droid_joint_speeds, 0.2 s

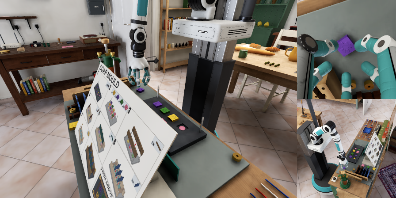R joints 6 43 128 1 8 -27, 428 -38 74, 0 0 -100, 94 34 0, 52, tips 0 -34 147, 32 -10 147, 20 28 147, -20 28 146, -32 -10 146. Torso joints 781. Base. Camera 782 674 441, -43 -74 -52, -86 50 0

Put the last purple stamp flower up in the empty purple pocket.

[0.00, 0.23, -0.10, 0.01, -0.13, -0.01, 0.67, 0.000, 0.000, 0.000, 0.000, 0.000, 0.000, 0.000, 0.000, 0.000, 0.000, 0.000, 0.000, 0.000, 0.000, 0.000, 0.000, 0.000, 0.000, 0.00]
